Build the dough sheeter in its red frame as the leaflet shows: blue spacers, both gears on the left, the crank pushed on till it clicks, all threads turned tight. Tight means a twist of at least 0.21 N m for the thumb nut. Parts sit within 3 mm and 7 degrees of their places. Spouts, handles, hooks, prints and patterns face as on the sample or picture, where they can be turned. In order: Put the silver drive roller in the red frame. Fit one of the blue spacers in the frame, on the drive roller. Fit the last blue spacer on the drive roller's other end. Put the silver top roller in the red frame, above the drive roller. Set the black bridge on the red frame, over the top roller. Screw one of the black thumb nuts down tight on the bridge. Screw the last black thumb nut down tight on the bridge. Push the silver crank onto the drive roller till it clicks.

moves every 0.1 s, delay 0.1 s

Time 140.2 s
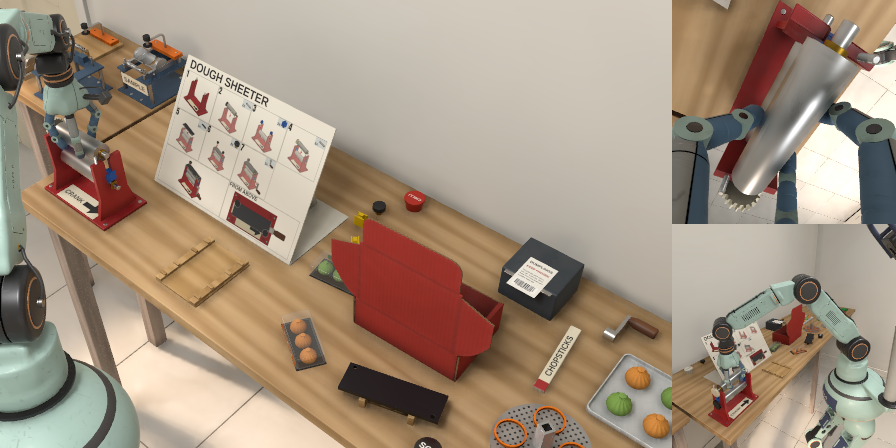C544 R365770598506600495434500425051t500472647i529521649m471521649e367671521

R498501501501500502500
R500503500503500503500
R501505500503500503500
R500505499502500503500
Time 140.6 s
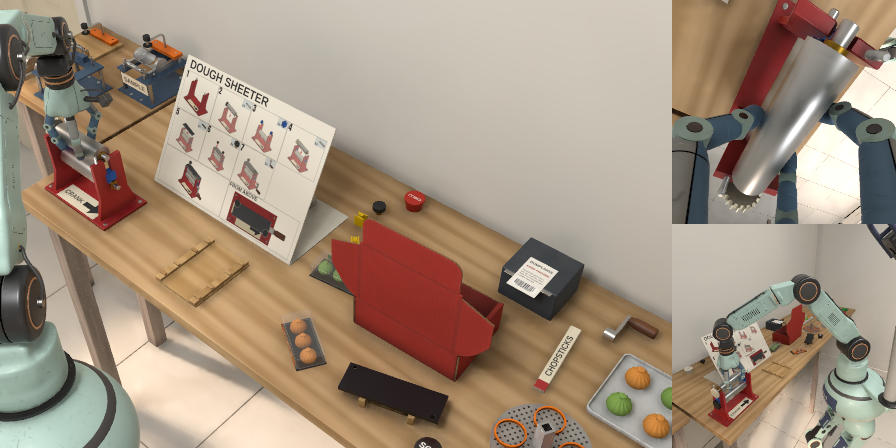C544 R365771598504600497434500425051t500472646i530521649m471522649e367671521

R500503499
R501500500501500500500
hold
R500498500
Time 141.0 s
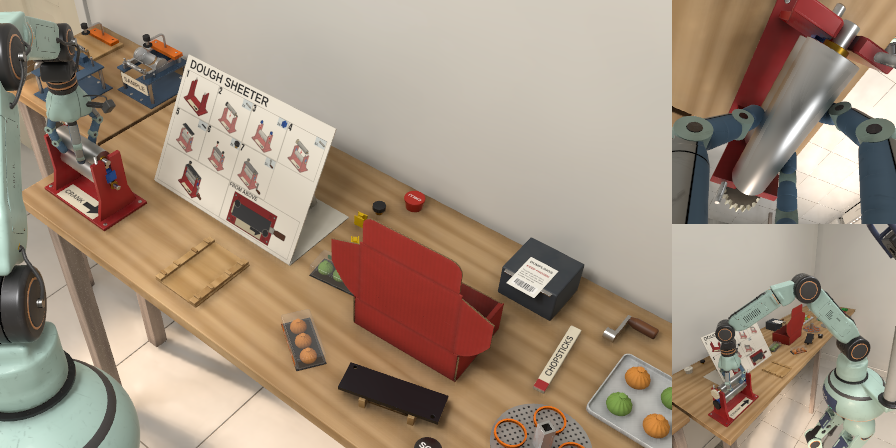C544 R365773598501600499434500424051t500472646i530521649m471522649e368670521

R500499500
R500504499
R500509499
R500508500
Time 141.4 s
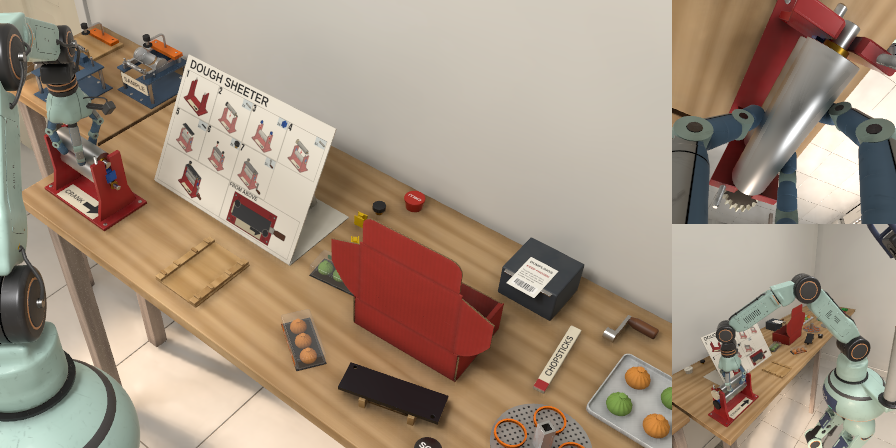C544 R365775598502600499434500425051t500472646i530521649m471522649e367670521

R500504500
hold
hold
hold
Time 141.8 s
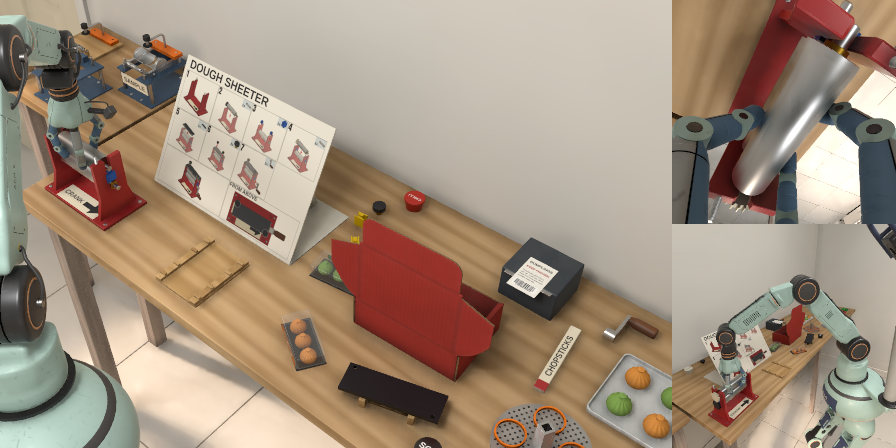C544 R365777598502600499434500424051t500472646i530521649m471522649e367671522

Rt500484501i511506500m489506500
Rt500481502
Rt500481502i512507500m488507500
R501502500t500480500i508505499m491504499
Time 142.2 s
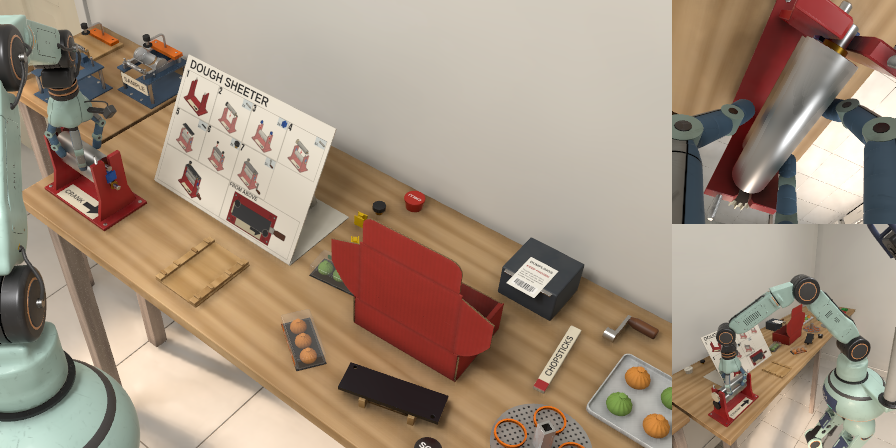C544 R365777598502600499434501424072t500459648i537525649m463526650e367671522

Rt500481499i502500499m497499499
Rt500484498i500497498m500497498
Rm501496498
Rt500497499i499497498m501497498
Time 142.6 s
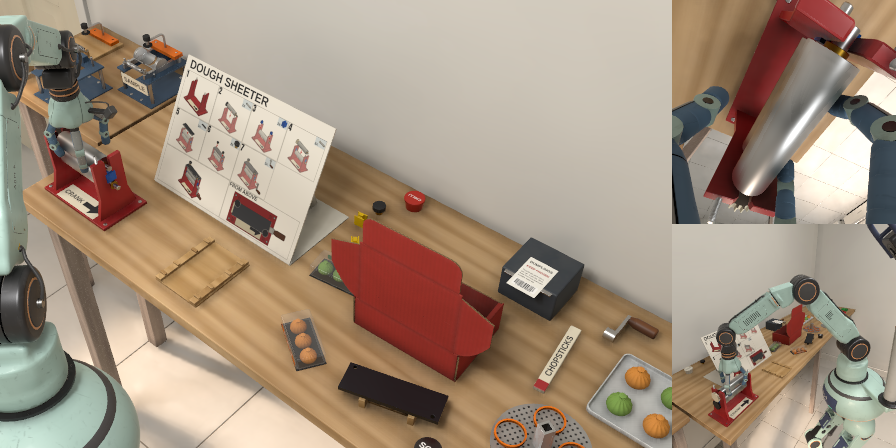C544 R365777598502600499434500424090t500438647i541525648m459526648e368671522

hold
hold
R500493500
R500485500m500498500
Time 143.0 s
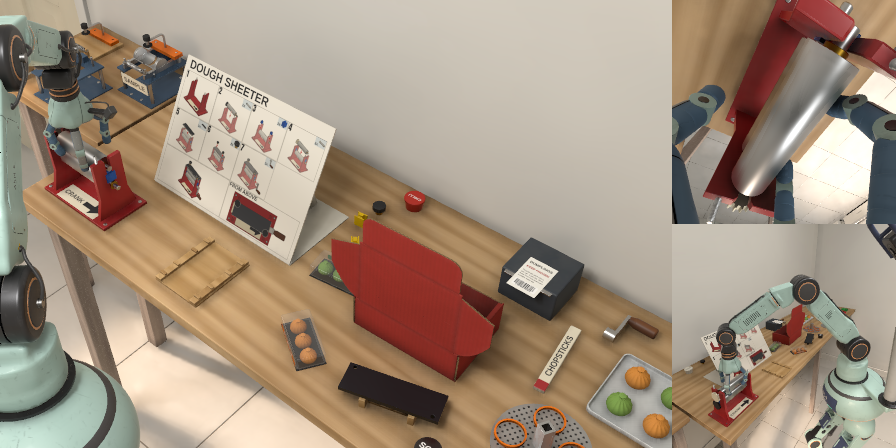C544 R365777598502600499434500424089t500436646i540524646m459524647e367671522

R500473500
R501464499
R505463495500502500500
R511467489500506500500m500501500
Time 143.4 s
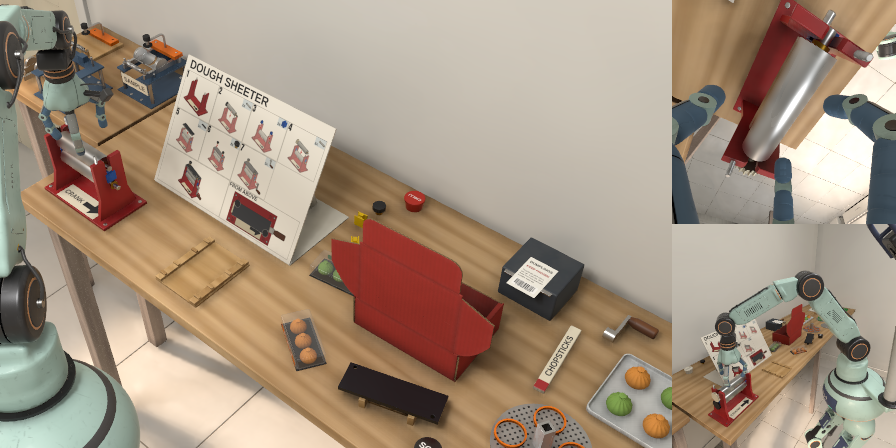C544 R365764597502600500434501425089t500436646i540523646m459522647e368668518

R521478479499512501500
R531488470499516501500
R536495467500518500500
R536498467500519499500
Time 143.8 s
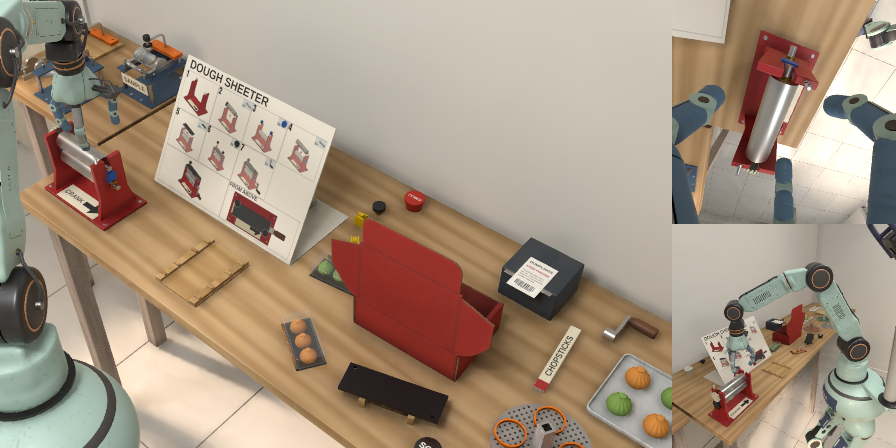C544 R376756587500600499421500439089t500436646i540523646m459523647e371660509

R536501466500519499500
R536503466500519500500
R536504467500518500500
R537505467499518500500
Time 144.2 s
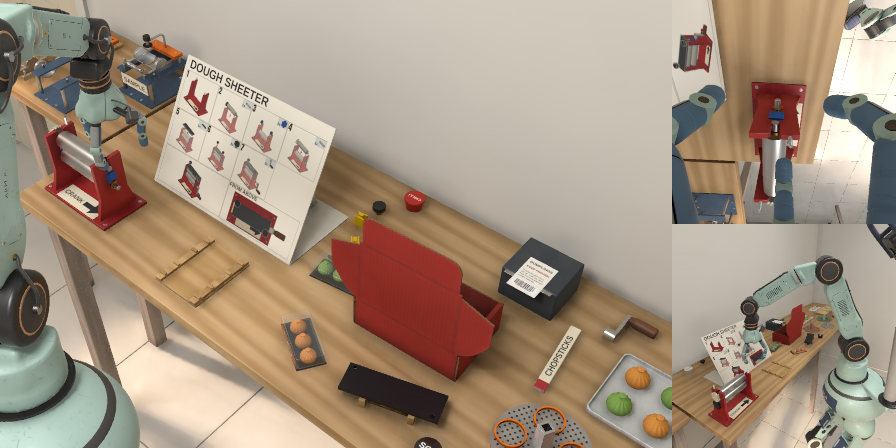C544 R391756572500600500407500464089t500436646i540523646m459523647e375654497

R536507467499519499500
R536508468500519499500
R536508468500518500500
R536509468500518500500
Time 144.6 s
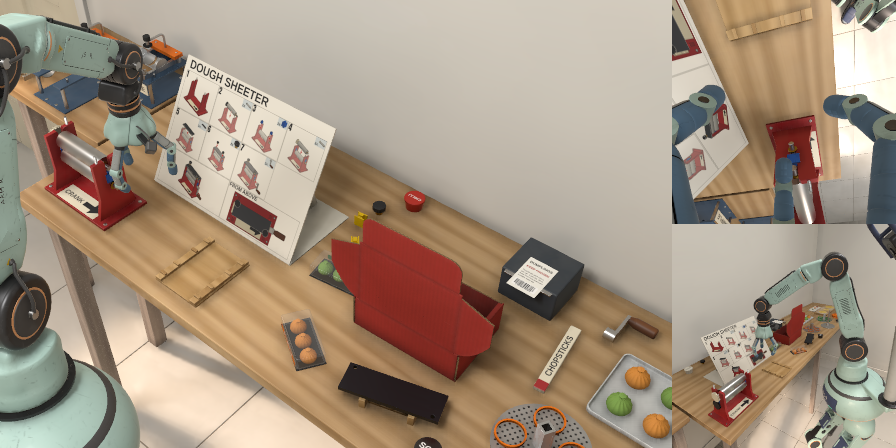C544 R407759558500600500400500491089t500436646i540523646m459523647e378651490

R536510468499519499500
R536509468499519499500
R537510468500519499500
R536510469500518499500
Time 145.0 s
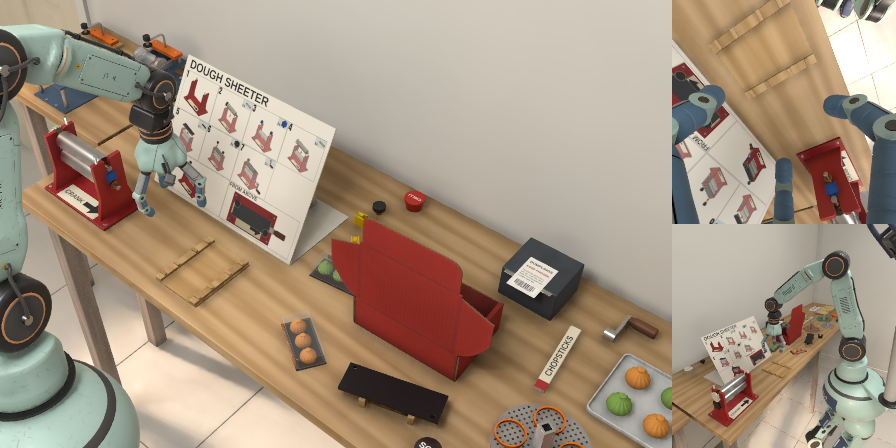C544 R423763544500600500402500520089t500436646i540523646m459523647e381650486

R536510469500518500500
R537510469499518500500
R538510469499519499500
R537510470500519499500
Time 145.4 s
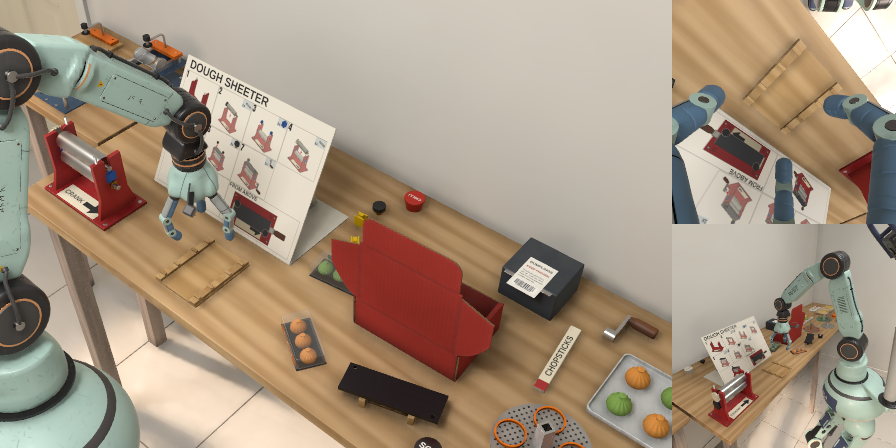C544 R439768530500600500411500546089t500436646i540523646m459523647e386650485

R537510470500518499500
R537510471499518499500
R538510470499519500500
R538510470500519500500
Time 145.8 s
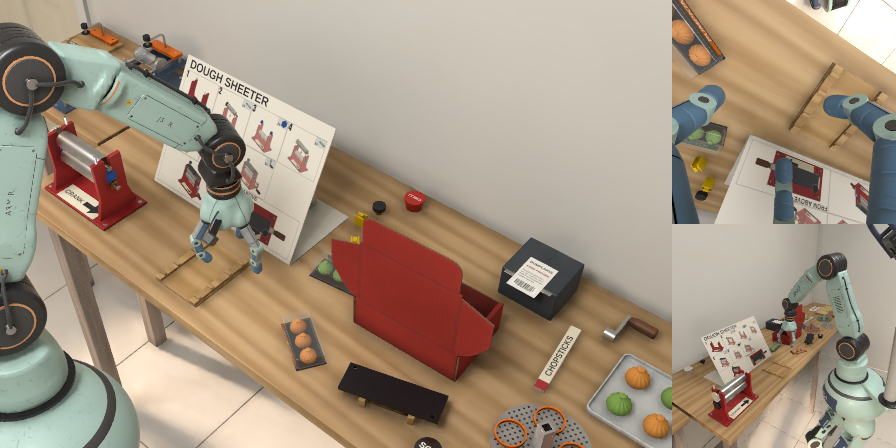C544 R455772516500600500428500569089t500436646i540523646m459523647e395652485

R539510470500518499500
R539510470500518499500
R538510472500518500500
R539510472499519500500
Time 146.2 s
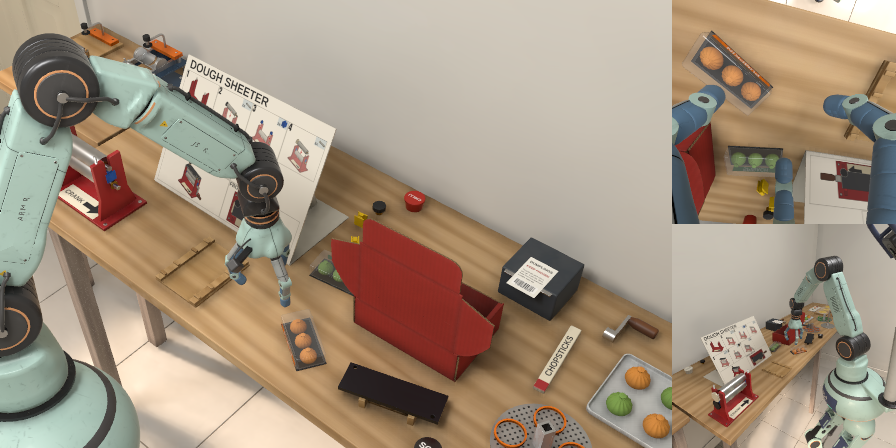C544 R472777503500600501450499587089t500436646i540523646m459523647e407656484

R539509472499519499500
R539509472500519499500
R539509472500518499500
R540509472500518500500
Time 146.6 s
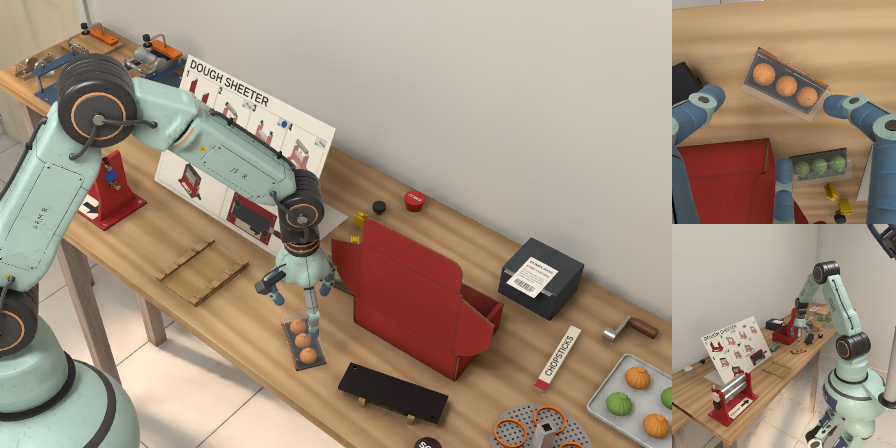C544 R489781490500600501477499597089t500436646i540523646m459523647e420662481

R540508473500518500500
R540508474499518499500
R541509473499519499500
R540509474500519499500
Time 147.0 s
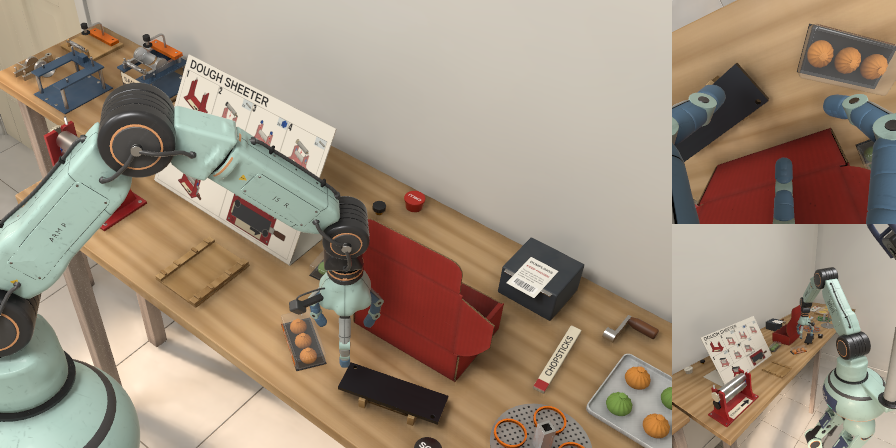C544 R506785478500600500505500600089t500436646i540523646m459523647e433670476

R541509474500519499500
R540508476500518500500
R534507479500515500500
R527506484500512499500
